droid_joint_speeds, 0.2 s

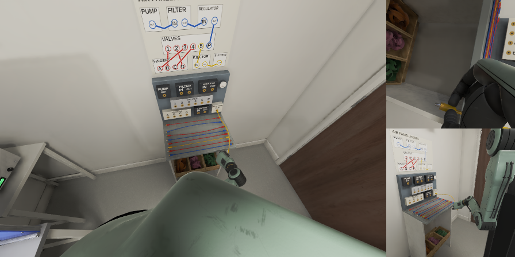R joints 110 0 94 44 -60 -129, 16 -541 772, -24 -74 -63, 97 -21 -13, 0, tips 22 42 128, 25 66 130, 8 54 76, -14 51 68. Torso joints 652. Base. Head -65 52. Camera 61 -68 1625, 26 -56 -79, -91 -42 0

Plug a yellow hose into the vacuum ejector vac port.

[-0.10, 0.25, 0.30, -0.46, -0.64, 1.30, 1.00, 0.000, 0.000, 0.000, 0.000, 0.000, 0.000, 0.000, 0.000, 0.000, 0.000, 0.000, 0.000, 0.000, 0.000, 0.000, 0.00, 0.00, 0.00]
